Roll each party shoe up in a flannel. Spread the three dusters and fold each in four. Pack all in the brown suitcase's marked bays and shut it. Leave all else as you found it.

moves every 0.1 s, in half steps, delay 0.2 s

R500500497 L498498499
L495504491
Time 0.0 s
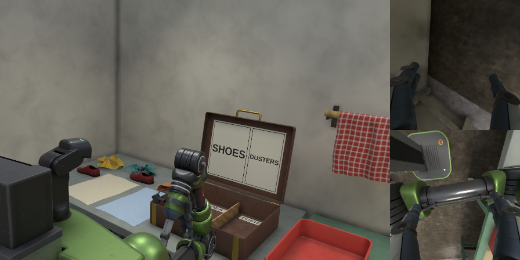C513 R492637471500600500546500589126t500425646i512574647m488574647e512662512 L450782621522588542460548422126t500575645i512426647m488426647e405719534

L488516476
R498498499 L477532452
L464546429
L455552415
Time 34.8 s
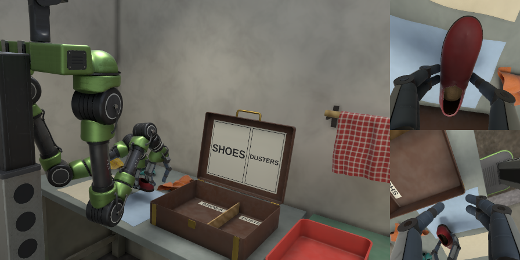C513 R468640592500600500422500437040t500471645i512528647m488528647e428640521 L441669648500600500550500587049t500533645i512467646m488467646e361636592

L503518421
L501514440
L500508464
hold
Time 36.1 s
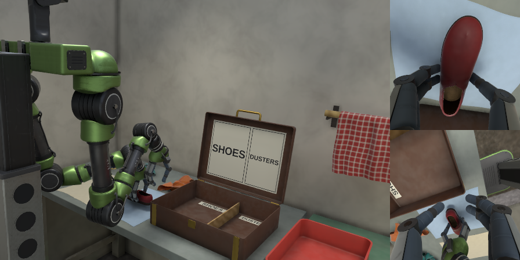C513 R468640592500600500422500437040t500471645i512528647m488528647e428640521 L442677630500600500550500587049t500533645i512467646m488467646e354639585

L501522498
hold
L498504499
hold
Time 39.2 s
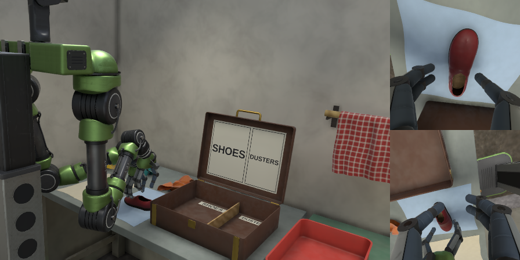C513 R453648593500600500431500428040t500471645i512528647m488528647e425641511 L437669628501600500553499585075t500546645i512454646m488455646e352639584

R433550511502484501500 L419492470499508502500
R447560507502486501500 L420496469499506502500
R459570504500490503500 L423502468499506502500
R477578500 L430520466502504501500
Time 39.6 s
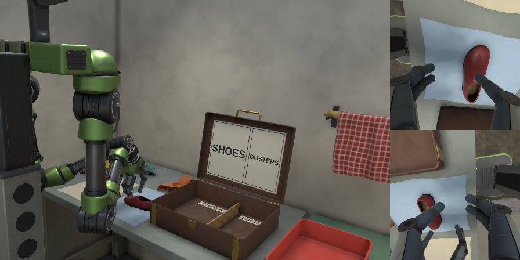C513 R441656595501600500439500421040t500471645i512528647m488528647e425641506 L424667623501600500557499582075t500546645i512454646m488455646e339641579

R488580499 L440534466502504501500
R494570498 L456542471
R497552498 L472538478
R498530499 L485526486
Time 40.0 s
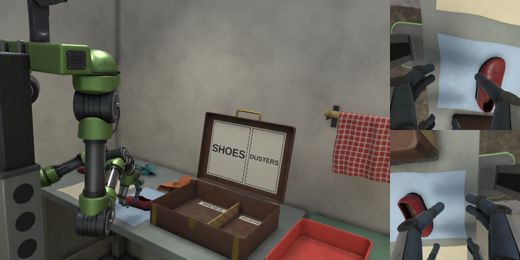C513 R437669595500600499441499419040t500471645i512528647m488528647e425640500 L412671617500600501559499581075t500546645i512454646m488455646e326640574

R500514497
hold
hold
hold
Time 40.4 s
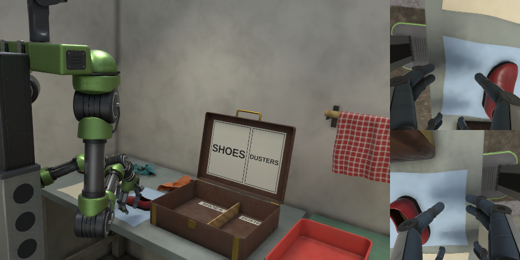C513 R437675595499600500441499419040t500471645i512528647m488528647e425640498 L409675615500600500559500581075t500546645i512454646m488455646e320639572

R500502500t500504500i500495500m500495500 L500502500t500495500i500505500m500504500
R500506500t500504499i500496499m500496499 L500506500t500487500i500513500m500512500
R500510500t500513496i500489497m500489497 L500510500m500512500
R498514499t500503499i500497499m500497499 L498512499t500488500i500512500m500512500
R498516499501500498500t500510497i500492498m500492498 L498514499t500488500i500512500m500512500
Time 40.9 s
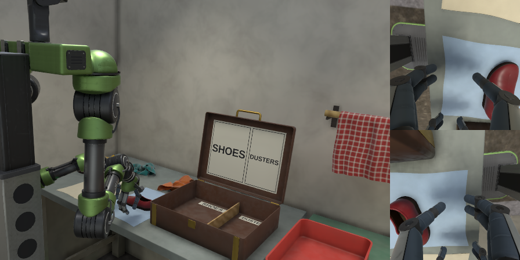C513 R437676595499600500441499419033t500474645i512525647m488525647e425640497 L409676615500600500559500581062t500539645i512461646m488461647e320639572

R498516499t500496502i500503501m500503501 L500516497t500496500i500504500m500504500
R498516499 L500516497t500496500i500503500m500503500
R500516497i500504502m500504502 L500516497t500498500i500502500m500503500
R501518498i500502501m500502501 L498516499t500496500i500504500m500505500
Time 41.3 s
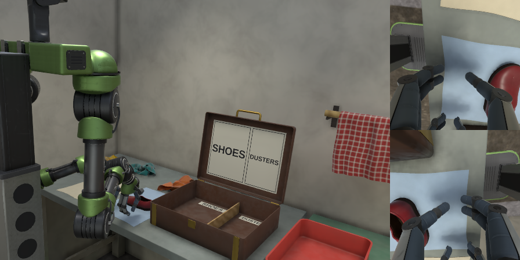C513 R437678595500600500441500419022t500480644i512520645m488520645e425639497 L409679615500600500559500581040t500529645i512472646m488471647e320639572

R501518498 L498516499t500496500i500504500m500505500
R498518499 L500516500498500499500t500499500i500501500m500501500
R498516499 L500516500t500495499i500504499m500504499
R498514499 L498514499t500499500i500501500m500501500
